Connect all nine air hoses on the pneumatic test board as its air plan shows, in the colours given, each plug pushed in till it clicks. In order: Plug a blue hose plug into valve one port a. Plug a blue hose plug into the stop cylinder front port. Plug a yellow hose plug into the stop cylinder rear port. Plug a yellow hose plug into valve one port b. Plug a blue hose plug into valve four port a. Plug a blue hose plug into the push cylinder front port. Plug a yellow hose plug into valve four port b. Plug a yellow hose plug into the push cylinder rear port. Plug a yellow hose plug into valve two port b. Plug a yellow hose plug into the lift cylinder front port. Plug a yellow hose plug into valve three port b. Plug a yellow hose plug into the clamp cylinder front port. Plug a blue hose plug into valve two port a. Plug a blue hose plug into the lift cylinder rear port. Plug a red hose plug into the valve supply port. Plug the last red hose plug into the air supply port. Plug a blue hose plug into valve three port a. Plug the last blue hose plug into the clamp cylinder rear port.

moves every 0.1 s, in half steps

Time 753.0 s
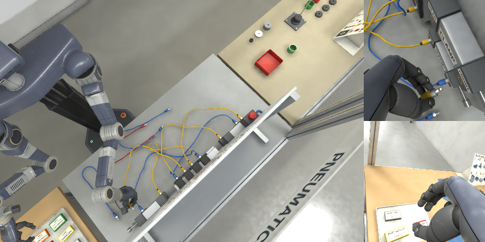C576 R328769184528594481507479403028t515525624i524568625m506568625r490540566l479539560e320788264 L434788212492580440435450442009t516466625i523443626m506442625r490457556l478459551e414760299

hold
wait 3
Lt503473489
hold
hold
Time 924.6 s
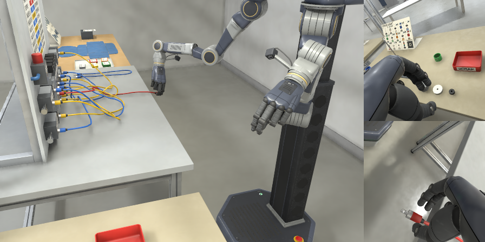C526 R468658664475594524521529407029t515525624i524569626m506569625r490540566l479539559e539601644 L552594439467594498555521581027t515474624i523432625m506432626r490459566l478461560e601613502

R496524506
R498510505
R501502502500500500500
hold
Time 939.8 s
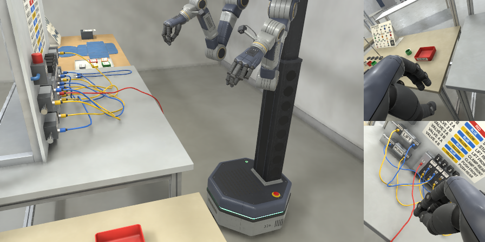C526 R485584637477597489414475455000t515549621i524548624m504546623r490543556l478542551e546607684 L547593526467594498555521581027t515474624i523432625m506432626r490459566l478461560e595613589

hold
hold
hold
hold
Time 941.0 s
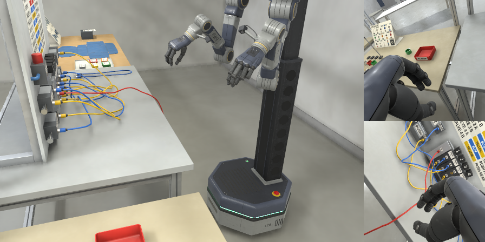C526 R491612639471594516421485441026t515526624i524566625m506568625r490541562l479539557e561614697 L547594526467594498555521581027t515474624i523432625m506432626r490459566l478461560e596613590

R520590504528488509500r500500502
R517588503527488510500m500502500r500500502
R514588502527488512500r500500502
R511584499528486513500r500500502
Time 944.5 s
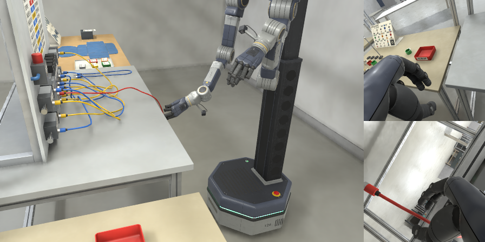C526 R478681643421536549456522413034t515522624i524572625m506571625r490540566l478539559e562615700 L547594526467594498555521581027t515474624i523432625m506432626r490459566l478461560e596613590

hold
R493502503500498504500
R487506506502498508500
R484506509502498510500
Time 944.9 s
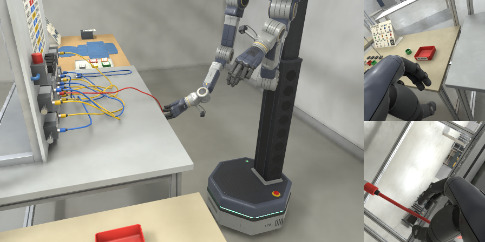C526 R476681644419533548457521412034t515522624i524572625m506571625r490540566l478539559e561615699 L547594526467594498555521581027t515474624i523432625m506432626r490459566l478461560e596613590

R485506511502498508500
hold
R499500503499500503500
hold
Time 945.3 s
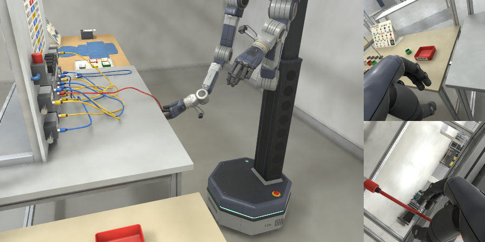C526 R474682645417530548456520412034t515522624i524572625m506571625r490540566l478539559e559614698 L547594526467594498555521581027t515474624i523432625m506432626r490459566l478461560e596613590

hold
Rt500504500i500496500m500496500
Rt500505500i500495500m500495500
Rt500505500
Rt500505500i500495500m500495500
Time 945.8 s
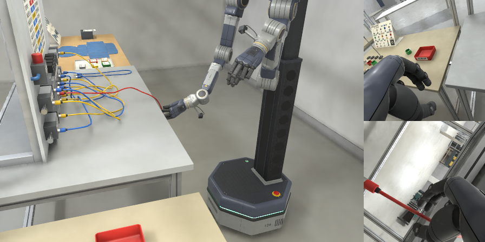C526 R474682645417530548456520412026t515526624i524567625m506567625r490540566l478539559e559614698 L547594526467594498555521581027t515474624i523432625m506432626r490459566l478461560e596613590

Rt500504500i500495500m500495500
Rt500504500i500495500m500495500
Rt500504500i499495500m500495500
Rt500504500i499495500m500495500
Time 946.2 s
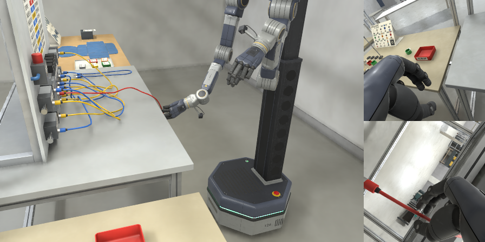C526 R474682645417530548456520412015t515531624i524561625m506561625r490540566l478539559e559614698 L547594526467594498555521581027t515474624i523432625m506432626r490459566l478461560e596613590

Rt500504500i500495500m500495500
Rt500504500i500495500m500495500
Rt500505500i500495500m500495500
Rt500505500i500495500m500495500
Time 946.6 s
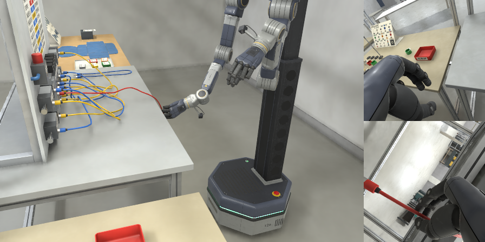C526 R474682645417530548456520412004t515536624i524555626m506555625r490540566l478539559e559614698 L547594526467594498555521581027t515474624i523432625m506432626r490459566l478461560e596613590

Rt500505500i500494500m500495500
Rt500505500i500494499m500495500
Rt500506500i500493499m500494500
Rt500509497i499494498m500496498
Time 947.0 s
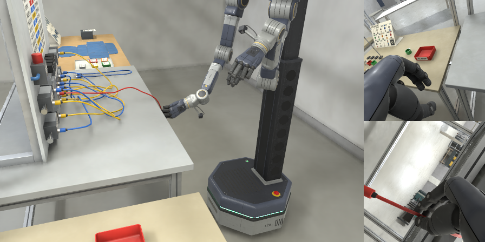C526 R474682645417530548456520412000t515536626i525552626m506551627r490540566l478539559e559614698 L547594526467594498555521581027t515474624i523432625m506432626r490459566l478461560e596613590

Rt502522492i496488496m499490494r500500498l500501498
Rt503534485i494484493m498484490r500500497l501500497
Rt504537483i494483492m498483490l501501497
Rr500500497l501501497
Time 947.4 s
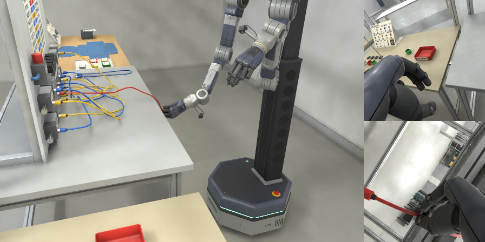C526 R474682645417530548456520412000t514538625i524549625m506549626r490540564l479539557e559614698 L547594526467594498555521581027t515474624i523432625m506432626r490459566l478461560e596613590

Rr500500497
Rl500500498
Rr500500497l500500498
Rl500500498
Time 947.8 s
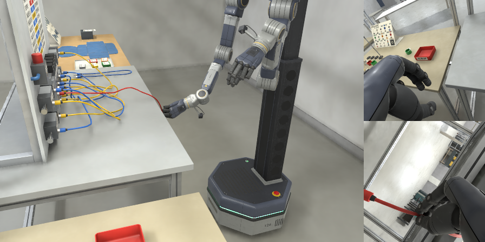C526 R474682645417530548456520412000t514539625i523549625m505549625r490540561l479540554e559614698 L547594526467594498555521581027t515474624i523432625m506432626r490459566l478461560e596613590

Rr500501497l500501498
Rl500501498
hold
Rr499501499l500501499
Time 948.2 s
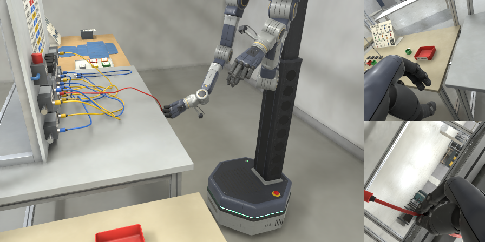C526 R474682645417530548456520412000t514539625i523549625m505549625r490541557l478541552e559614698 L547594526467594498555521581027t515474624i523432625m506432626r490459566l478461560e596613590

R503484503497502495500
R507458506491506484500r500501499
R510434507484508479500r500501499
R512418508480508476500
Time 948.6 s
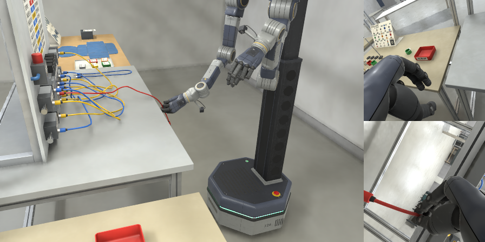C526 R476675645423541549455518413000t514539625i523549625m505549625r490542556l478542551e565616704 L547594526467594498555521581027t515474624i523432625m506432626r490459566l478461560e596613590

R512414508479508474500
R512414508479510474500
R512416508481510473500
R510418507481508473500
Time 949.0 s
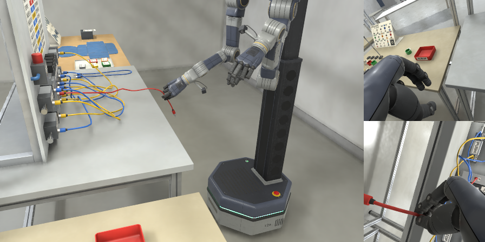C526 R479657647436562545452514413000t514539625i523549625m505549626r490543556l478542551e570616708 L547594526467594498555521581027t515474624i523432625m506432626r490459566l478461560e596613590

R509422505479508474500
R505424506477508473500
R503430505477506473500
R499434503478506475500
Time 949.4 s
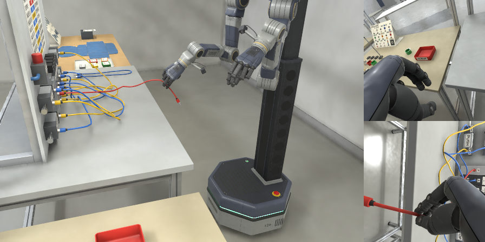C526 R481641647453580536450509414000t514539625i523549625m505549626r490543556l478542551e568616706 L547594526467594498555521581027t515474624i523432625m506432626r490459566l478461560e596613590

R496438502478508475500
R493442503478508475500
R492444502475506474500
R491442504475506474500
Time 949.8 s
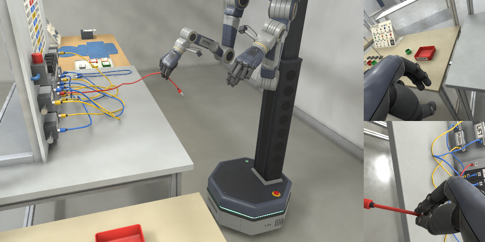C526 R480630647468592524448504415000t514539625i523549625m505549626r490543556l478542551e560615701 L547594526467594498555521581027t515474624i523432625m506432626r490459566l478461560e596613590

R493442503476506476500
R493444503474504477500
R493444503474504477500
R491444504476504476500
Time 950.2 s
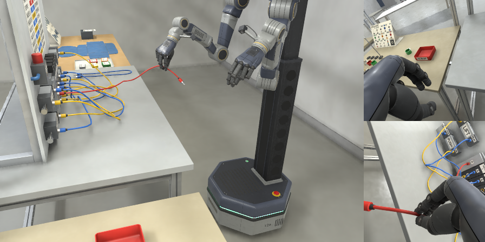C526 R479617646489599504444497417000t514539625i523549625m505549626r490543556l478542551e551612697 L547594526467594498555521581027t515474624i523432625m506432626r490459566l478461560e596613590

R495456503481502482500
R499478503490500492500
hold
hold
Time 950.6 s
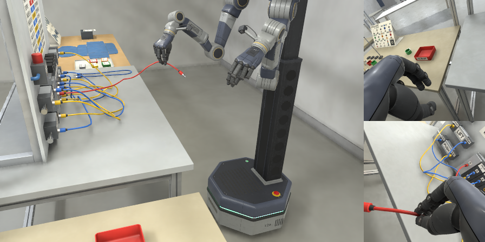C526 R478611646497600495444494418000t514539625i523549625m505549626r490543556l478542551e546610696 L547594526467594498555521581027t515474624i523432625m506432626r490459566l478461560e596613590

hold
hold
hold
hold
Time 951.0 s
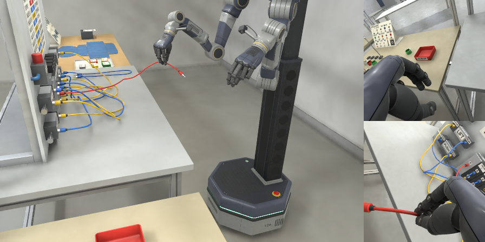C526 R478611646497600495444494418000t514539625i523549625m505549626r490543556l478542551e546610696 L547594526467594498555521581027t515474624i523432625m506432626r490459566l478461560e596613590

hold
B502503500
B505508500
B509515500
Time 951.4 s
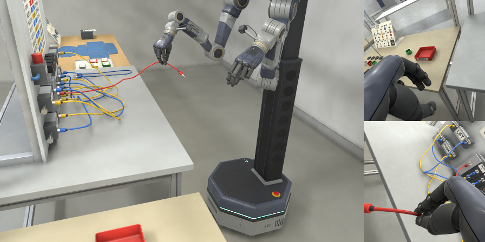C526 R478611645497600495444494418000t514539625i523549625m505549626r490543556l478542551e546610694 L547593525467594498555521581027t515474624i523432625m506432626r490459566l478461560e595613588

B512522500
B516528500
B520534500
B524540500
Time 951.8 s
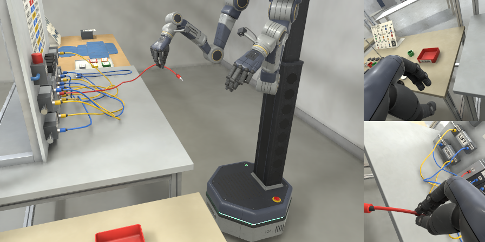C526 R475611631497600495444494418000t514539625i523549625m505549626r490543556l478542551e543610681 L544594511467594498555521581027t515474624i523432625m506432626r490459566l478461560e592613575

B527544500
B529548499
B531553499
B533556500
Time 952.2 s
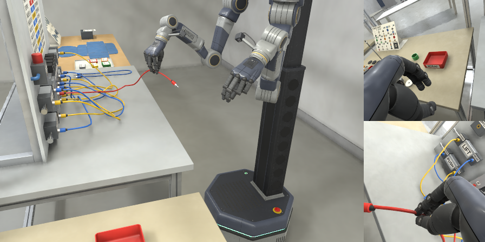C526 R470611611497600495443494418000t514539625i523549625m505549626r490543556l478542551e538610657 L539594491467594498555521581027t515474624i523432625m506432626r490459566l478461560e587613551

B534558500
B535560500
B536561500
B536561500
